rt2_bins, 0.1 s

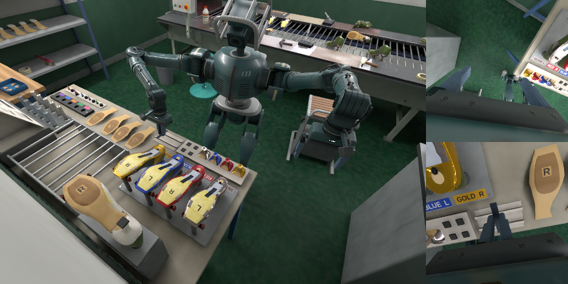R 406 -271 889, 9 -2 -100, -19 -98 0, 12. L 534 393 1127, 0 0 -100, 0 -100 0, 110. Base. Camera 1029 218 1620, -65 -22 -72, -35 94 3

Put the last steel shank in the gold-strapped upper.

0 143 132 137 126 117 128 254 128 128 128 128 128 128 0 128 128 128
